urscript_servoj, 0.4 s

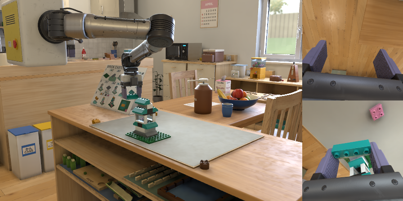R joints 88 47 -115 127 -108 70 8, 382 -191 161, 0 0 -100, 97 -26 0, 62. L joints -28 86 36 113 90 -98 21, 372 525 334, 0 0 -100, 0 -100 0, 94. Torso joints 579. Base. Camera -397 -1330 413, 61 77 -20, 78 -62 -1
servoj([1.5360, 0.8172, -2.0077, 2.2106, -1.8827, 1.2211, 0.1454]) # right
rq_move(86) # right
servoj([-0.4966, 1.5065, 0.6292, 1.9639, 1.5691, -1.7130, 0.3586]) # left
rq_move(0) # left
set_torso([0.579])
set_base([0.000, 0.000, 0.0000])

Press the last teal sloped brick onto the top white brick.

servoj([1.6609, 0.9779, -2.0825, 2.2713, -1.8260, 1.2031, -0.5472]) # right
rq_move(118) # right
servoj([-0.4946, 1.5079, 0.6318, 1.9638, 1.5713, -1.7176, 0.3593]) # left
set_torso([0.577])
